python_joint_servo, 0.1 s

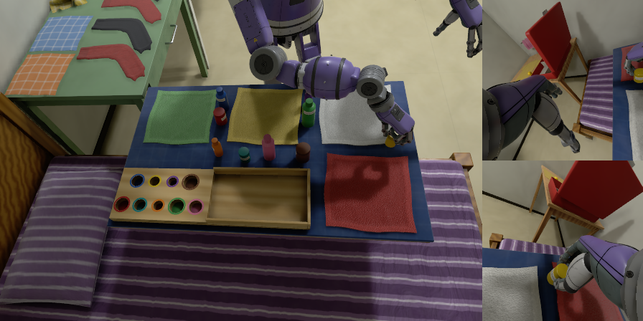R joints 61 0 -61 71 25 -60 21, 515 138 83, 0 0 -100, 79 61 0, 24, tips 15 26 124, 24 66 126, 6 64 125, -10 42 56. L joints 5 51 21 138 39 -94 42, 363 359 243, 0 0 -100, -94 -34 0, 96, tips 15 12 123, 21 -106 124, 4 -106 125, -13 -107 122. Torso joints 497. Base. Camera 998 -344 992, -52 2 -85, 25 96 -13
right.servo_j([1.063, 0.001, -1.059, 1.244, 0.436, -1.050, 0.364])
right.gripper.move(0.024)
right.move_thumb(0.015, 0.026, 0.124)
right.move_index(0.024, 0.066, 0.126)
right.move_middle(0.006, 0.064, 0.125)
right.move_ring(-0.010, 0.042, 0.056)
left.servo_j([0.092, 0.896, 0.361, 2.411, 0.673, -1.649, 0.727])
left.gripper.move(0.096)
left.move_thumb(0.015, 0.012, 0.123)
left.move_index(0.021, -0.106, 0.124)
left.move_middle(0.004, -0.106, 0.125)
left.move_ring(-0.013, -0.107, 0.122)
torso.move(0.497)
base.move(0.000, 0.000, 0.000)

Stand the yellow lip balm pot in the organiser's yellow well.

right.servo_j([1.084, 0.036, -1.032, 1.354, 0.452, -1.149, 0.385])
right.gripper.move(0.010)
right.move_thumb(0.017, 0.044, 0.119)
right.move_index(0.023, 0.057, 0.124)
right.move_middle(0.006, 0.057, 0.122)
left.servo_j([0.092, 0.896, 0.361, 2.412, 0.672, -1.650, 0.728])
